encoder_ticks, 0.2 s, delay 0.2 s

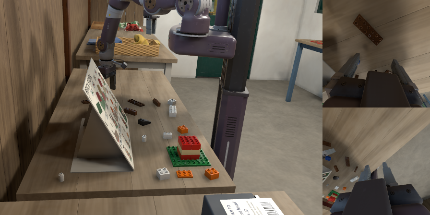R joints 38 -10 51 106 0 33 -18, 286 -363 322, 0 0 -100, -33 -94 0, 37. L joints -30 92 -28 95 7 21 8, 440 -44 64, -3 -4 -100, -26 -96 4, 94. Torso joints 816. Base. Camera 52 1345 525, 8 -93 -35, -99 -11 7
2478,1937,2624,3251,2050,2424,1838,37,1705,3099,1732,3128,2132,2286,2140,94,816,0,0,2048

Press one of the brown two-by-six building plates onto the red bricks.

2478,1936,2624,3251,2050,2424,1838,37,1746,3177,1735,2920,2049,2404,1809,94,816,0,0,2048
